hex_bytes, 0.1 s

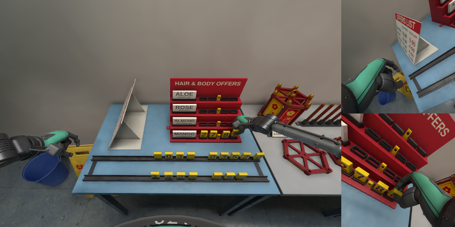R 348 596 444, 0 100 2, 1 -2 100, 7, tips 15 36 124, 24 57 125, 7 58 125, -10 43 56, -22 42 51. L -378 483 263, 0 100 0, 0 0 -100, 5, tips 15 -39 124, 21 -82 125, 6 -37 72, -10 -40 66, -22 -39 60. Base. Head 0 46. Camera 669, 0 72 69, 100 0 0

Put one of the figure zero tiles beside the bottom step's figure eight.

802802831800800800FFF800800800800800800800800800800800800800800800800800800800800800F2E800800800800800800800800800800800800800800800800800800800800
